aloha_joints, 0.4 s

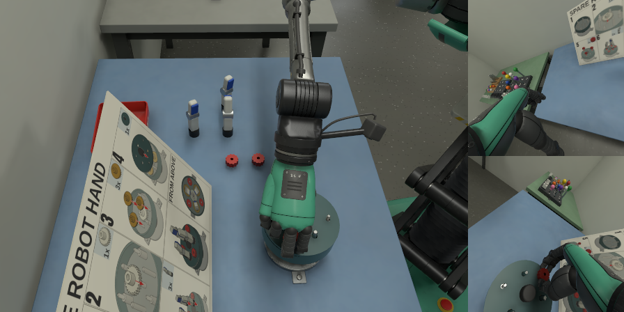R joints 108 55 -100 101 90 -49 7, 570 -150 108, -1 0 -100, 76 66 0, 17, tips 14 31 124, 23 63 125, 6 64 125, -10 43 56, -22 42 51. L joints 86 49 -51 112 59 -98 50, 542 178 241, 0 0 -100, -100 0 0, 96, tips 15 12 123, 21 -106 124, 4 -106 125, -12 -107 122, -28 -104 102. Torso joints 196. Base. Camera 849 8 686, -42 -46 -78, -75 66 2
[1.497, 0.849, -0.883, 1.953, 1.036, -1.707, 0.865, 1.00, 0.015, 0.012, 0.123, 0.021, -0.106, 0.124, 0.004, -0.106, 0.125, -0.012, -0.107, 0.122, -0.028, -0.104, 0.102, 1.886, 0.959, -1.749, 1.769, 1.565, -0.849, 0.114, 0.18, 0.014, 0.031, 0.124, 0.023, 0.063, 0.125, 0.006, 0.064, 0.125, -0.010, 0.043, 0.056, -0.022, 0.042, 0.051, 0.196, 0.000, 0.000, 0.000]

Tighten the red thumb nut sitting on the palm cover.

[1.497, 0.849, -0.883, 1.953, 1.036, -1.706, 0.865, 1.00, 0.015, 0.012, 0.123, 0.021, -0.106, 0.124, 0.004, -0.106, 0.125, -0.012, -0.107, 0.122, -0.028, -0.104, 0.102, 1.933, 0.856, -1.793, 1.904, 1.047, -1.188, 1.232, 0.03, 0.017, 0.055, 0.115, 0.022, 0.053, 0.122, 0.006, 0.053, 0.120, -0.011, 0.043, 0.056, -0.022, 0.041, 0.051, 0.196, 0.000, 0.000, 0.000]
